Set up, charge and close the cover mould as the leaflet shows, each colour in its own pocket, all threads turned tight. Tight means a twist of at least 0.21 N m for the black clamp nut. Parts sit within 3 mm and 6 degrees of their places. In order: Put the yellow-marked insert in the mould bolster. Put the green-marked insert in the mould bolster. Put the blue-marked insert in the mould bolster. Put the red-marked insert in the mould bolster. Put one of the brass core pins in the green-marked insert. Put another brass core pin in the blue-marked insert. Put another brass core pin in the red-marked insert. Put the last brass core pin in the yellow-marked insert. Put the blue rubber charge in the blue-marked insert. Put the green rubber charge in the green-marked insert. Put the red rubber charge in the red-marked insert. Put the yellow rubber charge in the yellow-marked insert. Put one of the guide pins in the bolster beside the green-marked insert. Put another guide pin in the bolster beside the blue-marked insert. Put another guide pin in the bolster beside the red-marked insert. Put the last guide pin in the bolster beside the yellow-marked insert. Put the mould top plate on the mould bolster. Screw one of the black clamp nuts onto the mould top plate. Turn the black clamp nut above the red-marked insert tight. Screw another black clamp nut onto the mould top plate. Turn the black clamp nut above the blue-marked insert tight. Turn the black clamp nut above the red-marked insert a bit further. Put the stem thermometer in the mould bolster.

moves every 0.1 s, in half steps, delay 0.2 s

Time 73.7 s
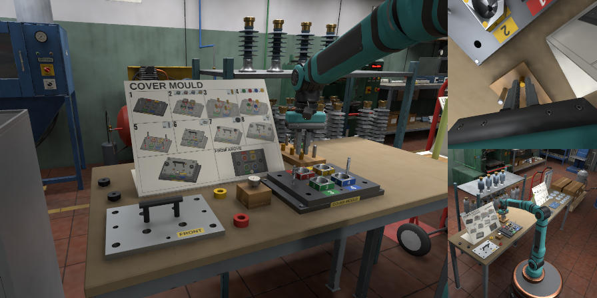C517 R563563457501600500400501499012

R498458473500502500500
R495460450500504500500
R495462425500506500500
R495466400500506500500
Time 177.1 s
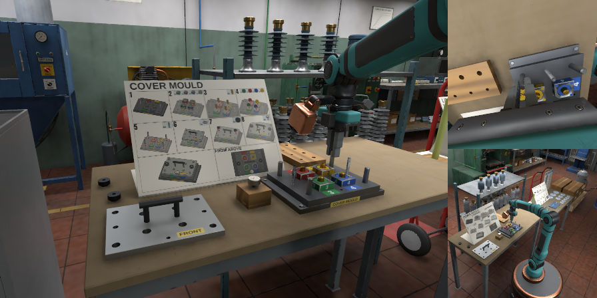C517 R579558435500600500540500408011

R499512498502500500500
R500510498
hold
hold
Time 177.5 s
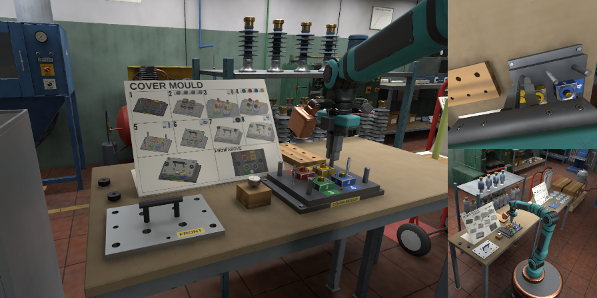C517 R579561435500600500540500408011

R500498498
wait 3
R500498498500500500512
hold
hold
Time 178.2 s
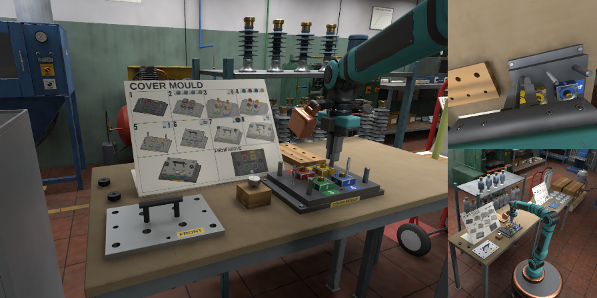C517 R579561435500600500540500408014

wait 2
R499490498
R499480498
R490466491
R479454485
